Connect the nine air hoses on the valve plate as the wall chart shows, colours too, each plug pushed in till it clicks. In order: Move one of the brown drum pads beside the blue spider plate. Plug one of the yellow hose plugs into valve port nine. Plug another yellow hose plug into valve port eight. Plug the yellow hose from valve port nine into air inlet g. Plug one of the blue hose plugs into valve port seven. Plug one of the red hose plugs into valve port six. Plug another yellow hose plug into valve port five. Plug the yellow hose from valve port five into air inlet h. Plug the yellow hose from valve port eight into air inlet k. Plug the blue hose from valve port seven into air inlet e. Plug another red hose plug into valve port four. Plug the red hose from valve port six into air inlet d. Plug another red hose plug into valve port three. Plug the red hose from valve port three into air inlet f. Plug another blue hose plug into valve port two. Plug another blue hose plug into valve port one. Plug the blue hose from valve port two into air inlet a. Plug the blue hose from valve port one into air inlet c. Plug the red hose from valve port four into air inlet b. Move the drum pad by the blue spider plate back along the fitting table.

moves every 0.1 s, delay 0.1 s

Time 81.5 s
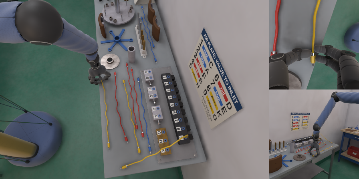C562 R441763405499600502406500465007t500482658i515508660m485515660e435584345

R499497500i500495500
R499493500t500501500i500501500
R499489499t500504499i500499499m500497499
R499485499t500505499i500499499
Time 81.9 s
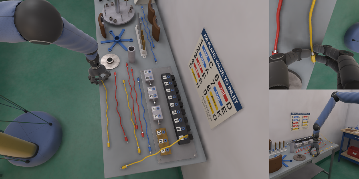C562 R441761405499600502406500465006t500482658i515507660m485515660e435582344

R499481499
R499480499i500497499
R499487500m500497499
hold
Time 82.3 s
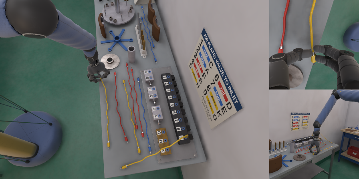C562 R441755405500600502406500465004t500484658i515507660m485514660e434576344

R499499499t500503498
hold
R499498499
hold
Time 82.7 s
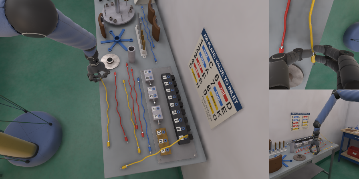C562 R441755405499600502406500465003t500484658i515507660m485513660e434576344

hold
R498498499
hold
hold
R505485497499499498500
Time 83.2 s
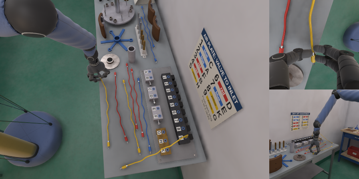C562 R441754405499600502406500465003t500484658i515507660m485513660e434576344

R512472495498498497500
R522471491496497495500e497484496
R530478488494496494500
R536482486493496493500
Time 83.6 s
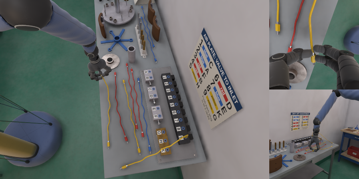C562 R447746403504600499407503463003t500484658i515507660m485513660e433569343

R539483485493496492500
R538484484493495491500
R538484484493495491500t500503499
R540484484492495491500
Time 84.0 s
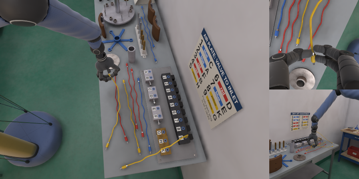C562 R464739397515598489411509456003t500484658i515507661m485513660e432565343

R541484483492495490500
R541485481492495490500i500496498
R542487480492495490500
R542488479492494489500
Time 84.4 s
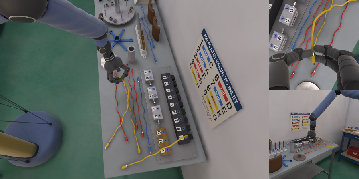C562 R483733389529594480416515448003t500484659i515507661m485513660e432564345

R542489476491494489500
R540492474491494488500
R539495471490494488500
R539497469490494488500
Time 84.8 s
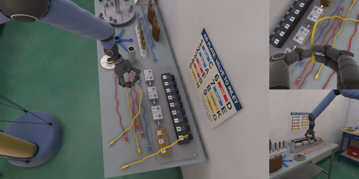C562 R502729378545585471423520439003t500484659i515506661m485513660e432565347

R538498468491493488500
R538498467490493487500
R538497467490493487500
R537498467490493487500
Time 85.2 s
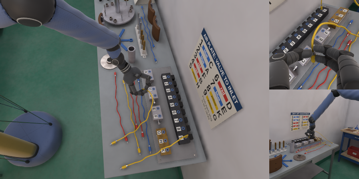C562 R520728365561571465433522429003t500484659i515507661m485513660e433571348

R537497467490493487500t500504498
R537497466490493487500
R537497466490492487500
R537498466490492487500
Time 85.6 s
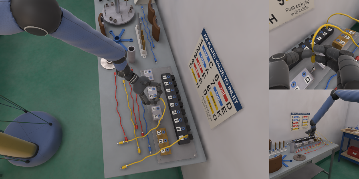C562 R540726348577551462446520418003t500484659i515507661m485513660e435581348

R536499466490492487500
R535502465490492486500
R532506465489492486500
R526513465489492487500
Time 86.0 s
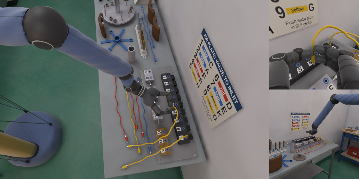C562 R555726336587532464457516411003t500484659i515507661m485513660e435592346

R520519467490492487500
R516522470492493489500
R515520475494495491500
R515514480497496495500
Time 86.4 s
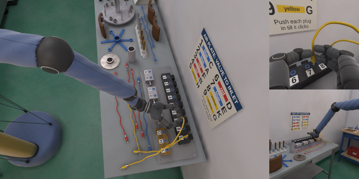C562 R566734322594512469468509406003t500484659i515506661m485513660e433615339

R514509486499497498500
R508502493
hold
hold
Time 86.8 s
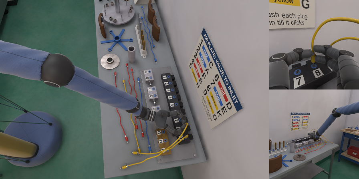C562 R573738316596506472472507404003t500484659i515506661m485513660e430628336

hold
hold
hold
R498499499
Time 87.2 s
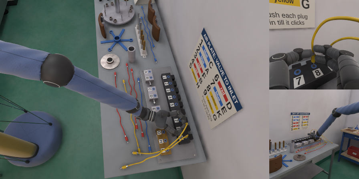C562 R572738316596506472472507404003t500484659i515506661m485513660e430628335

hold
hold
R498498499
hold
hold
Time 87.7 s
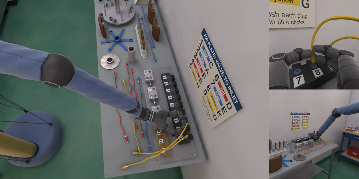C562 R572739315596506472472507404003t500484659i515506661m485513660e429629335

R498497499
R498498499
R499500499499501500500
R500502499
R500501499
R500500499
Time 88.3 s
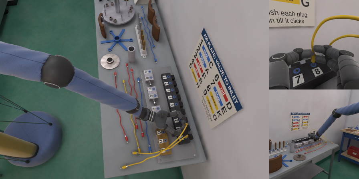C562 R573740315596506472471506404003t500484659i515506661m485513660e429631335

R500500499
R499500499
R499500499
R498500499
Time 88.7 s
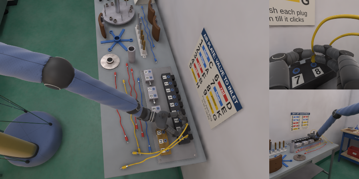C562 R573741315596506471471506404003t500484659i515506661m485513660e428633335

R498499499
R498499499m500497499
R498500498
R498501498
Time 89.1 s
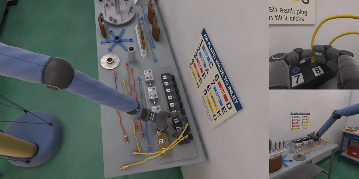C562 R573742315596506472471506404003t500484659i515506661m485513660e428634335

R498500499
hold
hold
hold
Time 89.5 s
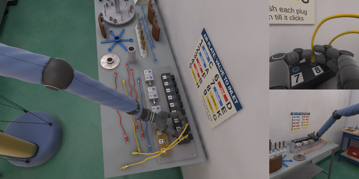C562 R573742315596506472471506404003t500484659i515506661m485513660e428635335

R498501499
R497503499500500501500
R497506498500500502500
R497506498500500502500
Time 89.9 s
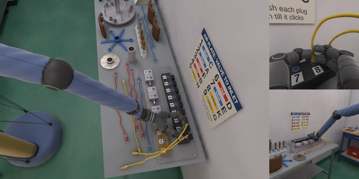C562 R573743315596507472471506404003t500484659i515506660m485513660e428635335

R496507499500500502500t500505498i500496498m500497499
R495509498500500503500
Rt500506497i500495497m500496498
hold
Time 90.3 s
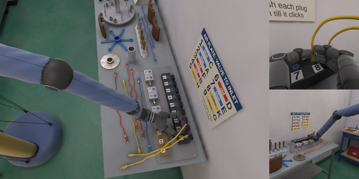C562 R573744315595510472471506404003t500484659i515506660m485513661e428635335

Rt500507497i500494497m500495497
Rt500507496m500494497
Rt500508496
Ri500493497
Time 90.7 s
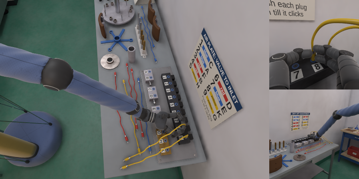C562 R573744315595510472471506404003t500484659i515506660m485513661e428635335

Ri500493496m500493496
Rt500509495
R497505498t500510495i500492496m500492496
R498502498
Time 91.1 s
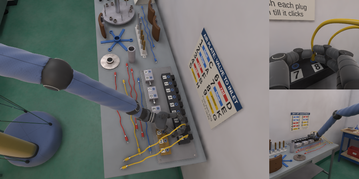C562 R573744315595510472471506404003t500484659i515505660m485513661e428635335

R499499498500500502500t500511494i500492495m500492495
R499499498501500504500i500491495m500491495
R498501498501500505500t500512494
R496505498i500491494m500490495
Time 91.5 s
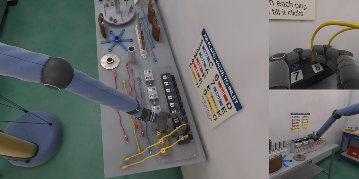C562 R573744315595513472471506404002t500484659i515505661m485513660e429632335

R495508498500500502500t500513493i500490494
Rm500490494
Ri500489494m500489494
Rt500514492m500489493
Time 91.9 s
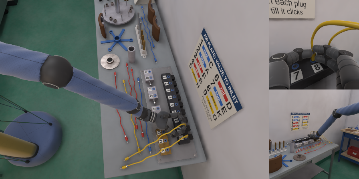C562 R573744315595516472471506404002t500484659i515505660m485512661e429631335

Rt500515492m500488493
Rt500515491i500489493
Rt500516491i500488493
R497502499499500497500i500488492m500487492
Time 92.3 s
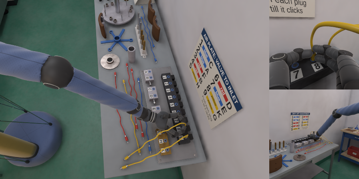C562 R573745315595516472471505404001t500485659i515504660m485512661e429631335

R498499499498500492500t500517490
R498498499498500492500i500487492m500486492
R499497499499500495500t500517489
R498498499t500515491i500490493m500488493
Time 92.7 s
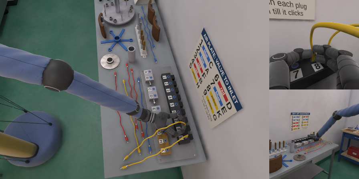C562 R573745315596508472471506404001t500485659i515504660m485512661e427637335

R498500499t500505496i500501497m500497497
Rt500496499i500513499m500506499
Rt500493500i500515500m500508500
R498501498t500492500i500514500m500509500
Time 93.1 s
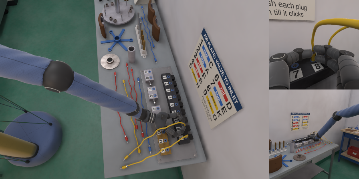C562 R573745315596507472472506404004t500484658i515509660m485513660e427638335

Rt500495501i500508501m500509501
R494500499t500499500i500502500m500509501
R488500501m500509502
R480498503501500501500
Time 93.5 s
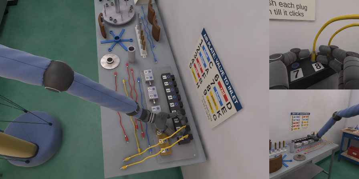C562 R572745315596507472472505404021t500477659i515521660m485520659e427637335

R472495505502501504500
R467489507503501508500m500502501
R466483509504501511500m500499500
R471482507503501511500m500496500
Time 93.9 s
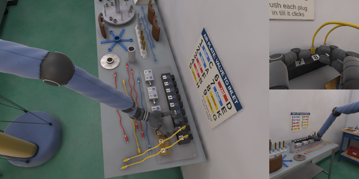C562 R562744317595514472471506404023t500478658i515521660m485525660e431622336

R484490504
R496497501
Rm500498500
hold
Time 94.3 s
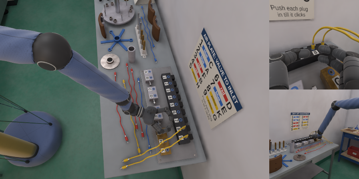C562 R555740320593523473471506405021t500478658i515521660m485522660e434608340

hold
hold
R498496500
R498496500
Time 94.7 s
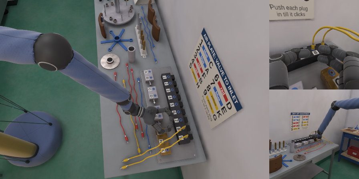C562 R555741320593523472470506405020t500478658i515521660m485521660e434608340

hold
hold
R496483500499500504500
R493467500498500508500
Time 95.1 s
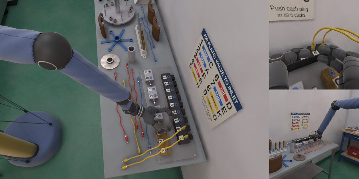C562 R555740320593523472470506405020t500478658i515521660m485521660e434607340

R490458499498500511500
R485460496497500514500
R480465489497500516500e497447519
R474473483497500517500
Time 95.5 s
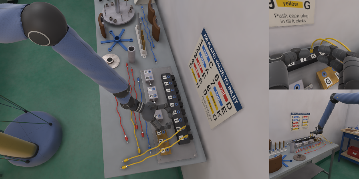C562 R551726320589536472471498404020t500478658i515521660m485521660e435584349

R471481478497500518500
R469485474498500519500
R467488472499500519500
R466490470499499519500
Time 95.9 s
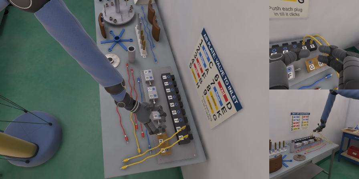C562 R538718311577557471474487404020t500478658i515521660m485521660e432564358

R464492469499498519500
R462493468500498519500
R462494466501497518500
R461496464502497518500
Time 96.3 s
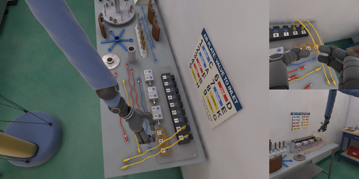C562 R523716299560575472481480404020t500478658i515521660m485521660e430554363

R461497465503496518500
R461498465503495517500
R460500464504493516500
R461502465505492516500
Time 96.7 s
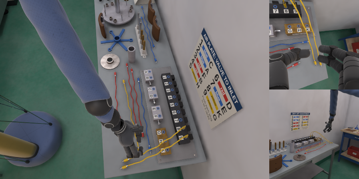C562 R506715284541589478492479402020t500478658i515521660m485521660e430554362

R460506465505492515500
R462509465505491514500
R464514467505489514500
R467520471506488514500
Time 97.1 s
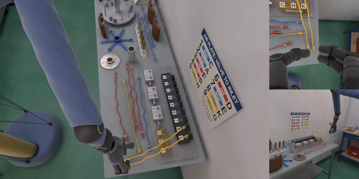C562 R489719270523597488508486401020t500478658i515521660m485521660e432563356

R476530479505489512500
R485539487504491509500
R493543494503492507500
R497542498502493505500
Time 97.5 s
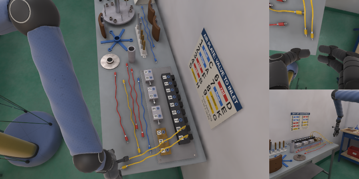C562 R478732261507600497526496404020t500478658i515521660m485521660e434581344

R499539500501495503500
R499533501501498502500
R499518501
R499505501
